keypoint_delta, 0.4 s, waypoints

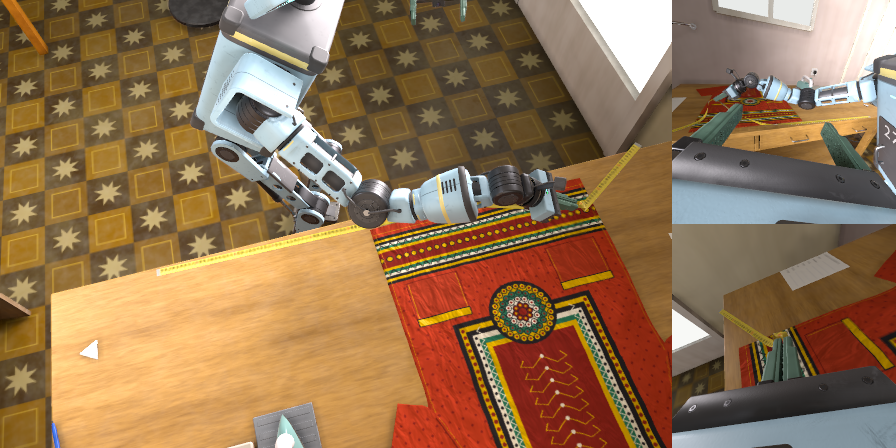R 490 1206 674, 85 52 4, 3 3 -100, 2. L 196 1030 1123, -9 7 -99, -99 12 9, 110. Camera 1319, -5 88 47, 100 6 0

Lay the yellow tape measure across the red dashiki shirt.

R509557443503499481500499490 L500500500
